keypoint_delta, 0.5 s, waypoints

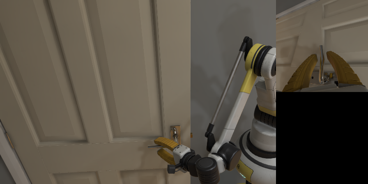R -2 828 818, -60 25 76, -15 -97 20, 35. Camera 1849, -6 56 83, 99 10 0

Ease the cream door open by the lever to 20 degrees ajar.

R517490478511559487491446512
